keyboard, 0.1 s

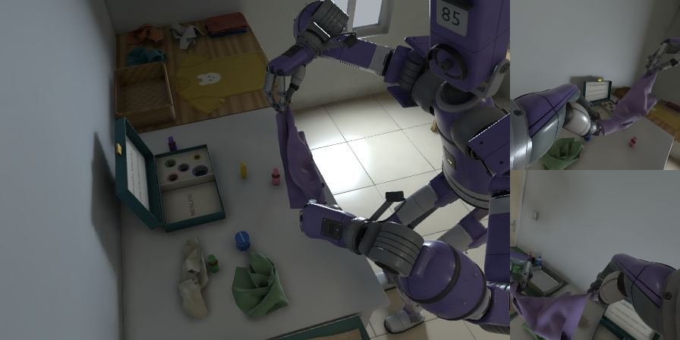R 36 529 701, -18 89 -41, -80 -38 -47, 0, tips 12 45 124, 21 49 125, 2 49 125, -12 47 122. L 98 649 507, -2 64 77, 99 14 -9, 0, tips 14 -43 124, 22 -50 126, 4 -43 123, -13 -47 122. Base. Camera 971, -3 72 69, 100 5 0

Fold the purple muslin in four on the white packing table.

L> thumb -2 24 9 index 2 -21 7 middle 0 -18 4 ring 0 -13 1
